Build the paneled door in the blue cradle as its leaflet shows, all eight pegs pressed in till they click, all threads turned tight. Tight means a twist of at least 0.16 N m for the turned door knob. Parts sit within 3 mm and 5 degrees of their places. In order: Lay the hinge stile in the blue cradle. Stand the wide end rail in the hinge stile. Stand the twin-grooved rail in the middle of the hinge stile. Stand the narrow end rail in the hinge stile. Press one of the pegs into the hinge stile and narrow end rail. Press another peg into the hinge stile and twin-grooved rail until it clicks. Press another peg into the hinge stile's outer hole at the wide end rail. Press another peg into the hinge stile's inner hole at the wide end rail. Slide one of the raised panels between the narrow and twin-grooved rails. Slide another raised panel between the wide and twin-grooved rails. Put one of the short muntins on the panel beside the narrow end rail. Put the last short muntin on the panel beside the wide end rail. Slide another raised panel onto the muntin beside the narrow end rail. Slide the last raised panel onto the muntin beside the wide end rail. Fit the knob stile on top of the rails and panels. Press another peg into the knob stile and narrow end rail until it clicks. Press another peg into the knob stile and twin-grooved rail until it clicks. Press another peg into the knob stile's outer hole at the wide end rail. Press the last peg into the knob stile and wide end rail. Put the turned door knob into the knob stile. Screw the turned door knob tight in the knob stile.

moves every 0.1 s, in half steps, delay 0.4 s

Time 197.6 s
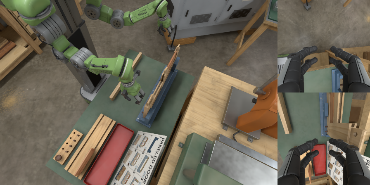C565 R495677322517598492587481454029t519478647i518522646m482522646r482477646e429652366 L556701472534593510582475449034t518525647i518475646m482475646r482525646e464675474

R430532420500500503500
R432530419
R432526419
R432526419501502502500
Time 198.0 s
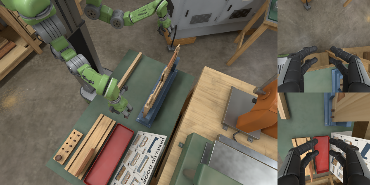C565 R480686306517598492587481455029t519478647i518522646m482522646r482477646e422658361 L556701472535593510582475449034t518525647i518475646m482475646r482525646e464675474

R432526419
R430526420498500501500
R430528420497500503500
R430528423500500503500
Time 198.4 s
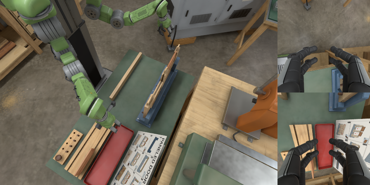C565 R466692289516598492587482455029t519478647i518522646m482522646r482477646e418660354 L556701472535593510582475449034t518525647i518475646m482475646r482525646e464675474

R431530424
R430532426498500501500
R429536428
R430536433497502503500
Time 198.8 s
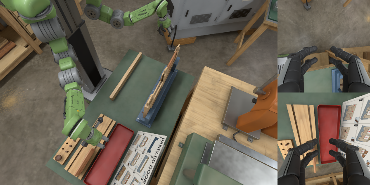C565 R451699271515599493587484454028t519478647i518522646m482522646r482477646e414660343 L556701472535593510582475449034t518525647i518475646m482475646r482525646e464675474

R438532439
R450526451498500501500
R462520466
R475512479
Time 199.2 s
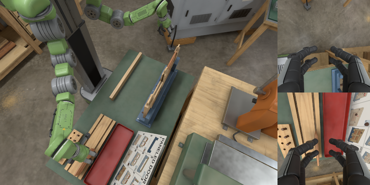C565 R436706254514599495588485454028t519478647i518522646m482522646r482477646e409659331 L556701472535593510582475449034t518525647i518475646m482475646r482525646e464675474

R490504490
hold
R500498503498500501500
hold
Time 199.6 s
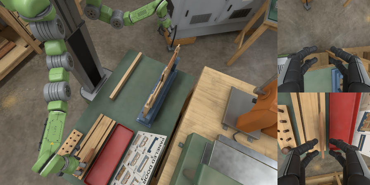C565 R424713243513599495588487454028t519478647i518522646m482522646r482477646e405656323 L555701472535593510582475449034t518525647i518475646m482475646r482525646e464675474

R500500503
R503512503
R504526505
R505542503498500501500
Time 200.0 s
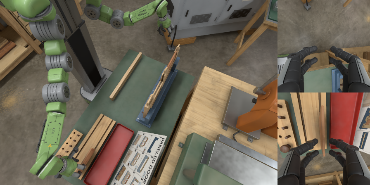C565 R423714241512599494588486454028t519478647i518522646m482522646r482477646e405656322 L556701472535593510582475449034t518525647i518475646m482475646r482525646e464675474

R504550502t500503500i500498500m500498500r500502500
R503540503t500505500i500496500m500496500r500504500
R500524503t500505500r500504500
Rt500505500i500496500m500496500r500504500
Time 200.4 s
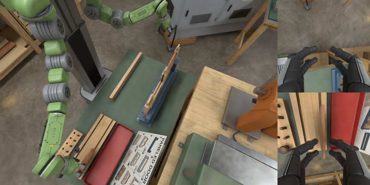C565 R423717242512599494588487454028t519478647i518522646m482522646r482477646e405657322 L555701472535593510582475449034t518525647i518475646m482475646r482525646e464675474

Rt500505500i500496500m500496500r500504500
R500498503t500505500i500496500m500496500r500504500
Rt500505500i500496500m500496500r500504500
Rt500500499i500501500m500501500r500504500
